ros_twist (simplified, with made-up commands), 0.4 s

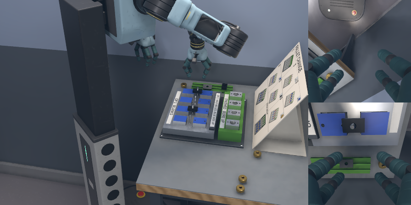R 383 -17 83, 8 6 -100, -70 71 -1, 49, tips 19 -32 131, 19 33 131, -19 32 131, -19 -33 131. L 242 182 104, 0 0 -100, -7 100 0, 52, tips 19 34 131, 19 -34 131, -19 -34 131, -19 34 131. Base. Camera -548 -1219 922, 42 72 -55, 85 -52 -3

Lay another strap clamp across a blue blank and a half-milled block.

right_twist: {linear: {x: 0.043, y: 0.012, z: -0.005}, angular: {x: 0.01, y: -0.01, z: 0.00}}
right_gripper: {position: 0.049}
right_thumb: {thumb_x: 0.000, thumb_y: 0.000, thumb_z: 0.000}
right_index: {index_x: 0.000, index_y: 0.000, index_z: 0.000}
right_middle: {middle_x: 0.000, middle_y: 0.000, middle_z: 0.000}
right_ring: {ring_x: 0.000, ring_y: 0.000, ring_z: 0.000}
left_twist: {linear: {x: 0.000, y: 0.000, z: 0.000}, angular: {x: 0.00, y: 0.00, z: 0.00}}
left_gripper: {position: 0.052}
left_thumb: {thumb_x: 0.000, thumb_y: 0.000, thumb_z: 0.000}
left_index: {index_x: 0.000, index_y: 0.000, index_z: 0.000}
left_middle: {middle_x: 0.000, middle_y: 0.000, middle_z: 0.000}
left_ring: {ring_x: 0.000, ring_y: 0.000, ring_z: 0.000}
cmd_vel: {linear: {x: 0.000, y: 0.000}, angular: {z: 0.000}}
